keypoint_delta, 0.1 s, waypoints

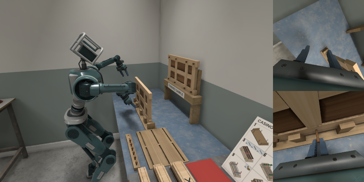R -36 636 1373, 63 76 13, 21 -1 -98, 11. L -137 398 1690, 37 91 19, 80 -21 -56, 59. Base. Camera 692, -1 33 94, 100 3 0

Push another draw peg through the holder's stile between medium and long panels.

R509500501502500490496501511 L501500501499500499500500499 B500500500
